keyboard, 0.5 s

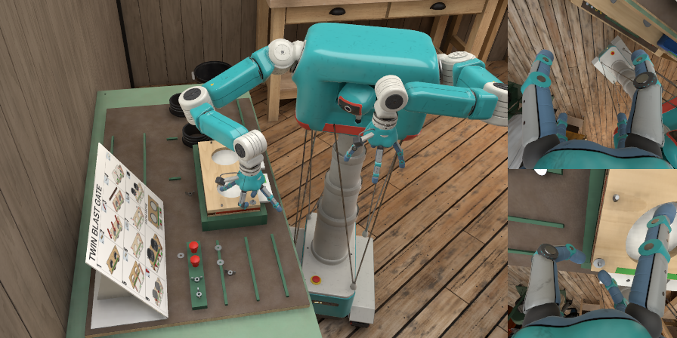R 10 1029 1011, 1 100 0, 45 0 89, 28, tips 0 -21 111, 94 0 111, 0 21 111, -96 0 109. L 341 841 984, 0 100 0, -99 0 16, 126, tips 0 73 123, 73 0 123, 0 -73 123, -73 0 123. Base. Camera 1135, 1 67 75, 100 -2 0

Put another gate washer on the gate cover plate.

R> a66 f14 s82 e10 j1 middle 0 1 0
